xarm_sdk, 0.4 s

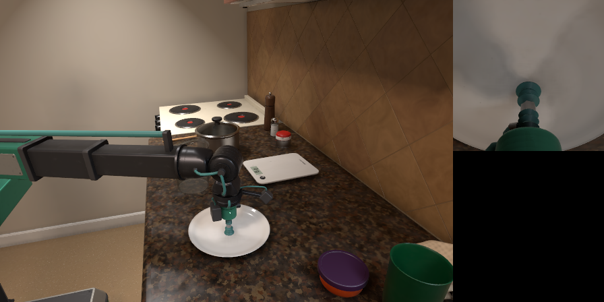R 794 -371 3, 0 0 -100, 0 -100 0, 0. Camera 678 -924 479, 19 89 -41, 97 -23 -4
arm.set_servo_cartesian([794.3, -370.6, 3.1, -180.0, 0.0, 0.0])
arm.set_gripper_position(0)

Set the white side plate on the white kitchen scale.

arm.set_servo_cartesian([794.3, -370.5, 8.0, -180.0, 0.0, 0.0])
